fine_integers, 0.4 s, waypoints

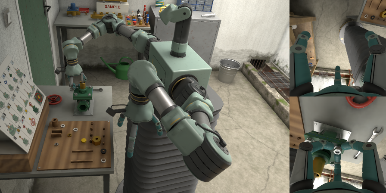R 429 -417 112, -6 10 -99, -44 -90 -6, 23, tips 0 -20 133, 16 10 132, -17 9 133. L 278 297 366, 0 0 -100, 50 -87 0, 142, tips 0 82 147, 71 -41 147, -71 -41 147. Base. Camera 487 890 967, -29 -77 -57, -95 29 9
42907,-41675,11236,-29761,6868,1215,2264,0,-1956,13268,1628,954,13218,-1713,937,13257,27779,29740,36613,-30360,-8055,-6,14210,0,8200,14657,7109,-4105,14653,-7109,-4104,14653,0,0,0

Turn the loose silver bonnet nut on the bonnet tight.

41759,-39932,11153,-29756,6734,1304,2235,0,-1949,13268,1650,973,13234,-1518,896,13189,27858,29774,36585,-30363,-8054,4,14210,0,8202,14656,7109,-4105,14653,-7109,-4104,14653,-13,-2,-6
